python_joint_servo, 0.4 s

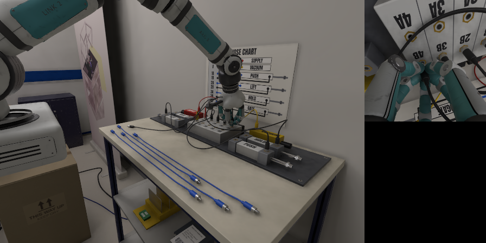R joints 10 46 80 19 35 -44, 772 -76 80, 36 13 -92, 87 32 38, 6, tips 0 -16 144, 11 -4 146, 6 7 143, -5 7 144, -11 -4 145. Torso joints 720. Base. Camera 130 -552 324, 59 75 -30, 79 -62 -1
arm.servo_j([0.175, 0.806, 1.401, 0.339, 0.618, -0.774])
arm.gripper.move(0.006)
arm.move_thumb(0.000, -0.016, 0.144)
arm.move_index(0.011, -0.004, 0.146)
arm.move_middle(0.006, 0.007, 0.143)
arm.move_ring(-0.005, 0.007, 0.144)
arm.move_little(-0.011, -0.004, 0.145)
torso.move(0.720)
base.move(0.000, 0.000, 0.000)

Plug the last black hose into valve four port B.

arm.servo_j([0.174, 0.830, 1.396, 0.347, 0.600, -0.784])
arm.gripper.move(0.011)
arm.move_thumb(0.000, 0.001, 0.132)
arm.move_index(-0.021, 0.007, 0.119)
arm.move_middle(-0.011, -0.015, 0.121)
arm.move_ring(0.012, -0.017, 0.120)
arm.move_little(0.019, 0.006, 0.120)
